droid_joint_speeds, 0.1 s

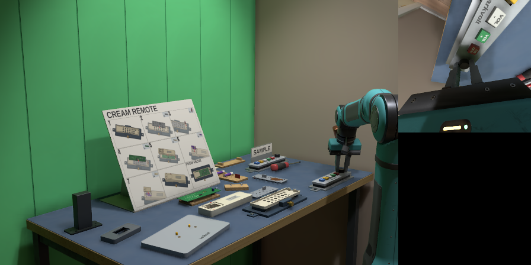R joints 60 -10 113 1 58 -2, 343 -475 41, 17 -27 -95, 84 54 0, 22. Camera -244 1280 514, 57 -80 -18, -82 -58 -1

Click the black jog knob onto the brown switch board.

[0.00, -0.05, -0.15, 0.00, 0.20, 0.01, 1.00]
